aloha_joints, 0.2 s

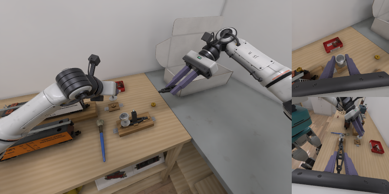R joints 78 36 -59 65 -60 98 -74, 518 -128 166, -25 71 -66, 95 32 -1, 27. L joints 57 35 -52 117 -149 90 53, 579 139 116, 73 -8 -68, -10 -99 0, 39. Torso joints 296. Base. Camera 154 -4 452, 75 -4 -67, -5 -100 0
[0.986, 0.610, -0.909, 2.050, -2.597, 1.575, 0.932, 0.31, 1.361, 0.624, -1.029, 1.128, -1.053, 1.708, -1.291, 0.21, 0.296, 0.000, 0.000, 0.000]

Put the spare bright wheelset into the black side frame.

[1.029, 0.629, -0.867, 2.078, -2.464, 1.549, 0.820, 0.23, 1.361, 0.625, -1.029, 1.129, -1.053, 1.708, -1.290, 0.00, 0.296, 0.000, 0.000, 0.000]
